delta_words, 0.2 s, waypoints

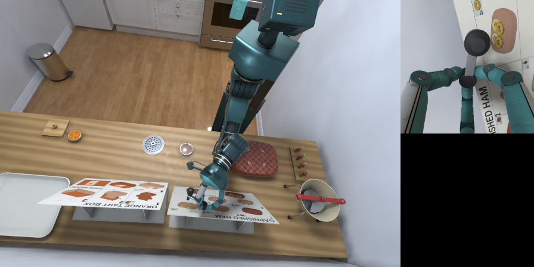R 85 673 70, -24 67 -70, 71 61 34, 18, tips 0 -17 151, 16 9 152, -15 9 151. Base. Camera 980, 10 88 46, 99 -11 0

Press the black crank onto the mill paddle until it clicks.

R right 63 down 3 near 10 ccw 5 tipright 3 open 16t500534476i459476461m540477462 B500500500
